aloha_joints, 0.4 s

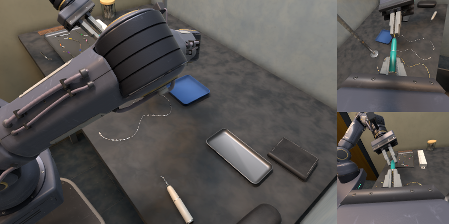R joints 24 45 33 86 35 69 75, 492 -36 202, -18 95 -25, 98 15 -12, 4. L joints 50 41 77 113 141 -31 -45, 474 56 183, 34 -70 -63, -94 -24 -25, 17. Torso joints 449. Camera 104 -582 561, 53 47 -71, 70 -71 5
[0.874, 0.713, 1.342, 1.976, 2.462, -0.537, -0.777, 0.15, 0.418, 0.780, 0.574, 1.502, 0.603, 1.210, 1.306, 0.04, 0.449]

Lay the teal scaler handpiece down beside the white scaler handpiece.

[0.870, 0.708, 1.339, 1.975, 2.462, -0.542, -0.774, 0.00, 0.542, 0.844, 0.782, 1.509, 0.449, 1.146, 0.451, 0.00, 0.449]
